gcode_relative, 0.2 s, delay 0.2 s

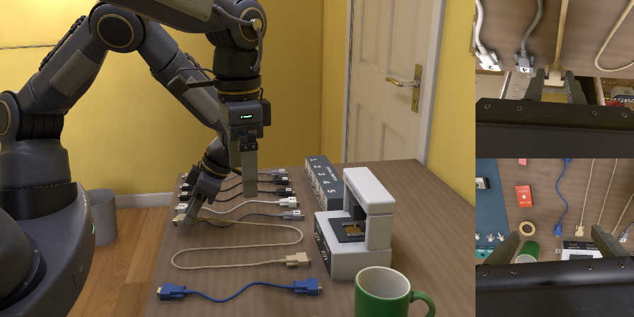R 457 -130 1046, 0 0 -100, 0 100 0, 110. L 373 126 847, -50 7 -86, -15 -99 1, 31. Camera 357 -732 1304, 15 92 -36, 98 -17 -5

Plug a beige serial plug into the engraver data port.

T2 G91 G1 X2.8 Y-1.8 Z13.2 A-0.7 B-3.0 C-1.5 S0.0
